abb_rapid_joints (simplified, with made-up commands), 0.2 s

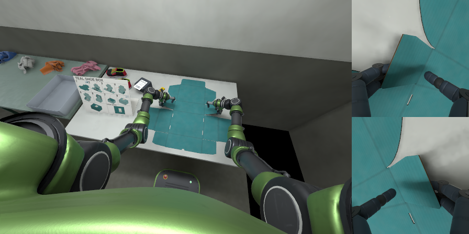R joints 8 29 54 58 -70 85, 702 -186 819, 23 23 -95, -33 -90 -30, 53, tips 0 -36 132, 12 34 134, -12 35 134. L joints 8 28 56 58 -71 85, 696 186 819, 23 -23 -95, 32 -90 29, 52, tips 0 35 133, 12 -34 134, -12 -35 134. Torso joints 659. Base. Camera 101 12 1648, 49 9 -87, 18 -98 0
T_ROB_R: MoveAbsJ [8.3,28.9,54.1,58.3,-70.1,84.9], v10, fine, tool0;
T_ROB_R: g_MoveTo 53.0;
T_ROB_R: Set_thumb [0.0,-35.7,132.3];
T_ROB_R: Set_index [11.5,34.3,134.0];
T_ROB_R: Set_middle [-11.5,34.5,133.7];
T_ROB_L: MoveAbsJ [8.4,27.7,56.0,57.9,-70.7,85.4], v10, fine, tool0;
T_ROB_L: g_MoveTo 52.2;
T_ROB_L: Set_thumb [0.0,35.1,133.1];
T_ROB_L: Set_index [11.5,-34.0,134.3];
T_ROB_L: Set_middle [-11.5,-34.5,133.8];
Set_torso [658.5];
Set_base [0.0,0.0,0.0];

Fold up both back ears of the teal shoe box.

T_ROB_R: MoveAbsJ [6.3,26.6,61.3,60.9,-70.8,89.6], v200, fine, tool0;
T_ROB_R: g_MoveTo 52.8;
T_ROB_R: Set_thumb [0.0,-35.9,132.4];
T_ROB_R: Set_index [11.5,34.4,133.9];
T_ROB_R: Set_middle [-11.5,33.8,134.2];
T_ROB_L: MoveAbsJ [6.4,25.8,62.8,60.5,-71.4,90.1], v200, fine, tool0;
T_ROB_L: g_MoveTo 51.8;
T_ROB_L: Set_index [11.5,-33.3,134.6];
T_ROB_L: Set_middle [-11.5,-33.9,134.0];
